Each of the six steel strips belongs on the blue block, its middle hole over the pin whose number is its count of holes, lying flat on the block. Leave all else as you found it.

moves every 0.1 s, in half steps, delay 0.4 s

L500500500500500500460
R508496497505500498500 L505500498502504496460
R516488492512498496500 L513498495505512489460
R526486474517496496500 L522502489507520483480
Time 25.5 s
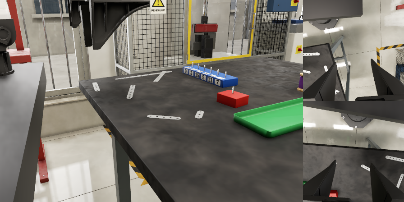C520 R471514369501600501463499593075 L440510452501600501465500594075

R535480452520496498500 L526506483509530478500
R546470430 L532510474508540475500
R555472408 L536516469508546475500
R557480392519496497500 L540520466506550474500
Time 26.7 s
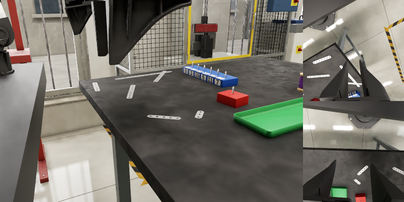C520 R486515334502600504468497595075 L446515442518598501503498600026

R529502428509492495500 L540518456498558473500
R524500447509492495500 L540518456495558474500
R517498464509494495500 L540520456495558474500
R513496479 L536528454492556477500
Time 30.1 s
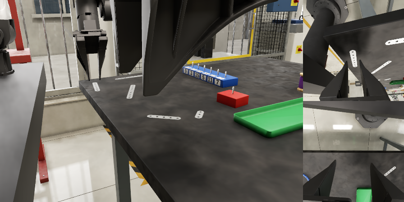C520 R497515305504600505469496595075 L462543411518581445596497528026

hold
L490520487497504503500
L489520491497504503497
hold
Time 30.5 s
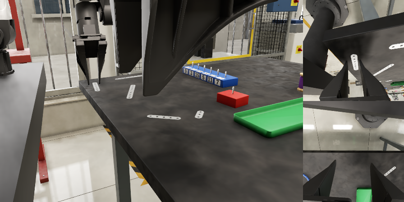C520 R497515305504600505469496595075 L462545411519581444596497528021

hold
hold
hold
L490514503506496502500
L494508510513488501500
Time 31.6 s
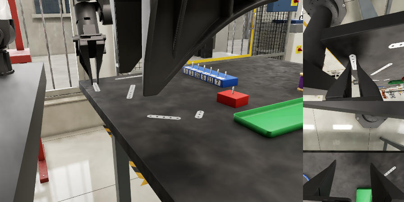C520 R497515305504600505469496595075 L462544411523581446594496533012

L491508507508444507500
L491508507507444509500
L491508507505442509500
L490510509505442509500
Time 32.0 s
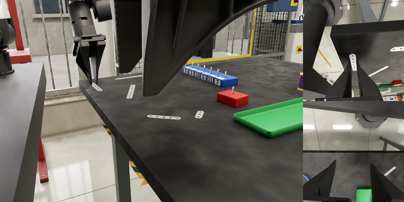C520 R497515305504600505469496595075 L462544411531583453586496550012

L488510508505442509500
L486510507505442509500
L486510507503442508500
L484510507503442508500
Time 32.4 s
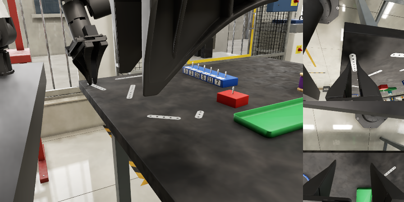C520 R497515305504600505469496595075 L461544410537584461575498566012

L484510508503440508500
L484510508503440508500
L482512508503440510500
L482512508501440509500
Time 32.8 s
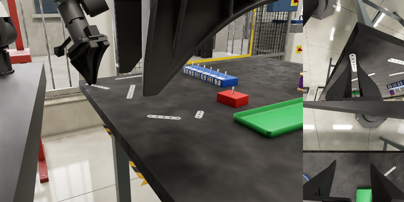C520 R497515305504600505469496595075 L461544410544585472556499583012

L482512508501442509500
L478514506501442509500
L467516506503442514500
L457520506503442519500
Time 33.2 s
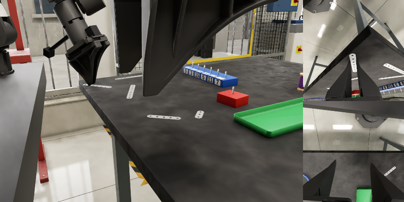C520 R497515305504600505469496595075 L460544410547586482535500594012

L460522508504442521500
L464524509504442523500
L464524509504442523500
L462524508504444523500
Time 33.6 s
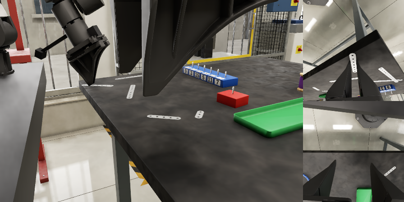C520 R497515305504600505469496595075 L460545410548587491515501599012

L458522507504448523500
L455522505504452523500
L453522505504456523500
L454518503502462522500
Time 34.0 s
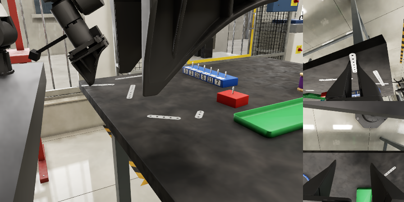C520 R497515305504600506469496595075 L460545410547588503489503599012

L461508501502468516500
L466500499501474509500
L458504498501480509500
L451510499502484512500
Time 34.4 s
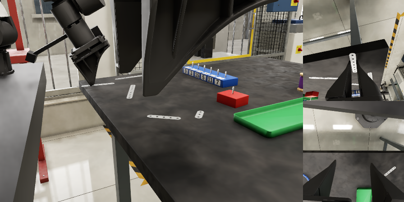C520 R497515305504600506469496595075 L460545410545589511471503596012

hold
L462514504503492510500
hold
hold
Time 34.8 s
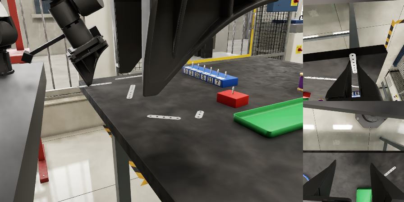C520 R497515305504600506469496595075 L458544410543589514462504592009

hold
R500500500500500500500 L500500500500500500505
hold
L500500500500500500497
hold
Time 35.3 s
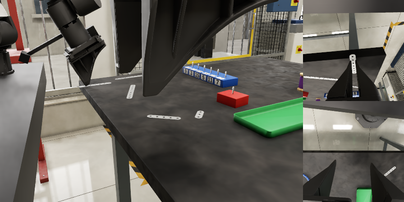C520 R497515305504600506469496595075 L457545409542589515460504591009

hold
L500500500500500500523
hold
hold
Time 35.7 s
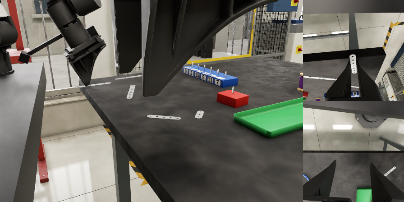C520 R497515305504600505469496595075 L457545410542589515460504591011

hold
L493500497499504502500
L480500492498510504500
L468500489500512506500
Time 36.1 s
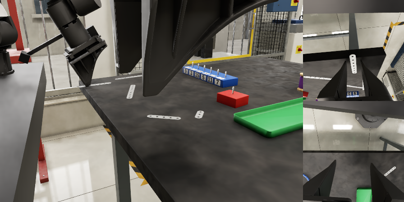C520 R497515305504600505469496595075 L457545410542589515460504591034

L463498491500508504500
L464504494503502503500
L474518496
L486526498
L491528501502498505500
L495526502
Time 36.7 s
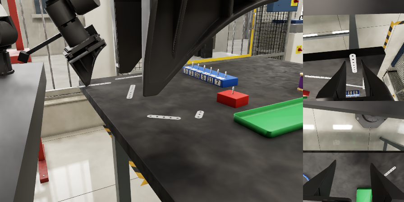C520 R497515305504600505469496595075 L456543409544589514462504592034

L495520502503498503500
hold
hold
L495516502502498501467
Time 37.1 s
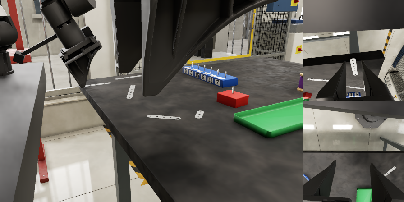C520 R497515305504600505469496595075 L454546408541590514463503593034

hold
hold
hold
hold
hold
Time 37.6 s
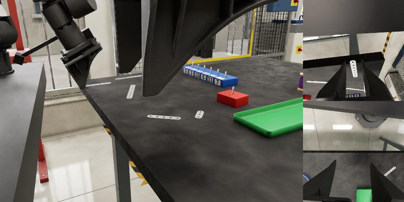C520 R497515305504600505469496595075 L454546408541590515462502593023

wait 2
L499488497500498500500
L503466497
L519456501503494503500
L543450505504492506500
L585448504506492502500
L611458504506490502500
L620472501506490502500
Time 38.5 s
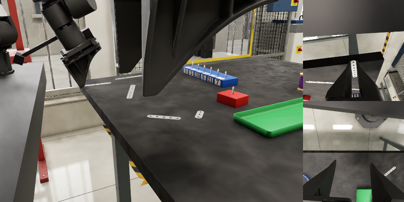C520 R497515305504600505469496595075 L453545409540590515462502593012

L628476498
L630482499506492500500
L629488501506492500500
L627494502506490502500
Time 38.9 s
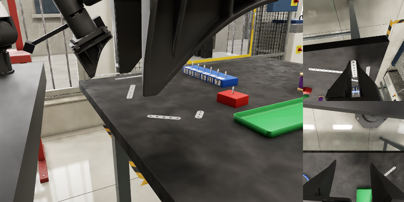C520 R497515305504600505469496595075 L466538408540590516461501592012

L624498503
L624502503507490505500
L623504505
L618508507507490505500
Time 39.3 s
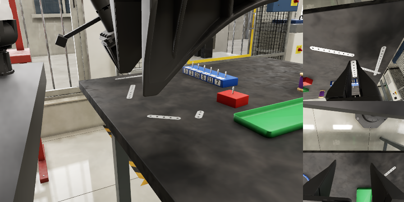C520 R497515305504600505469496595075 L487535406542589518460501591012

L609512508
L598516508
L589518508505490509500
L579522513505490509500
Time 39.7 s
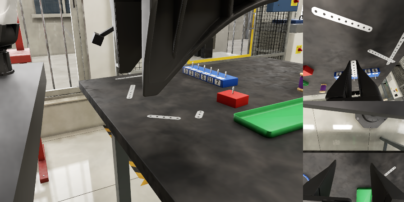C520 R497515305504600505469496595075 L506534405543588519458501591012

L565524516505490509500
L552528517506492507500
L539532516506492507500
L527536518504492506500
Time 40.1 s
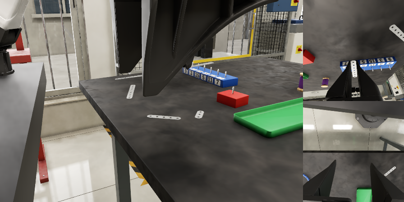C520 R497515305504600505469496595075 L527533403545587520457502590012

L518536518
L510532519
hold
hold
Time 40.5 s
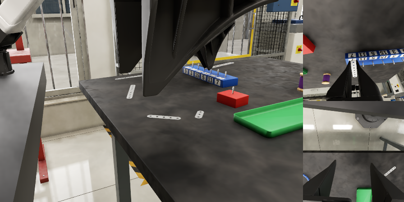C520 R497515305504600505469496595075 L538534402547586521456502590012

hold
hold
L517498516506494491500
L531484513509494484500
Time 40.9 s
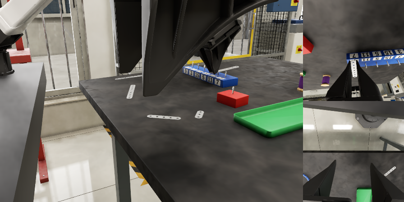C520 R497515305504600505469496595075 L540536402546586521456501590012

L524486510507496488500
L509494504502498494500
L500498500501500498500
hold
hold
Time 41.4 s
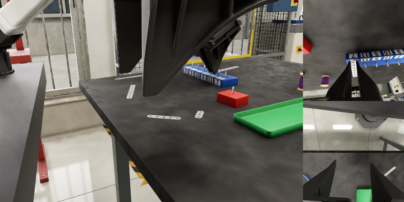C520 R497515305504600505469496595075 L540536403546586522456501590012

L488500504504506506500
L480504507506512511500
L483520506506510511500
L486536503504506512500
L489544500
L489550500502502512500
L493552501
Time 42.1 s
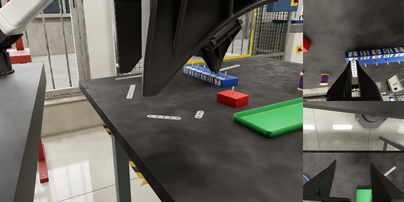C520 R497515305504600505469496595075 L541536403547585523457500590012

L497552501501500509500
L502548501502500505500
L504550500
L504552500
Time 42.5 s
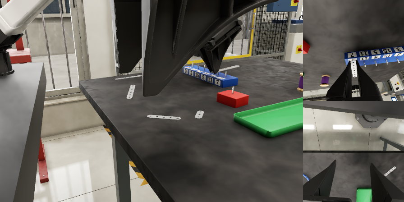C520 R497515305504600505469496595075 L540537403546586523458498591012

hold
hold
hold
L502534501
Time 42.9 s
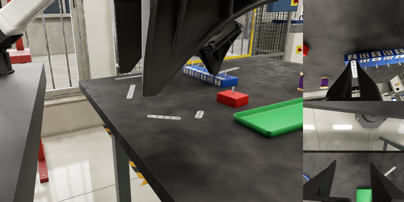C520 R497515305504600505469496595075 L540538403546586523458498591012

L503536499501500503500
L503540499
L500542500500500504500
hold
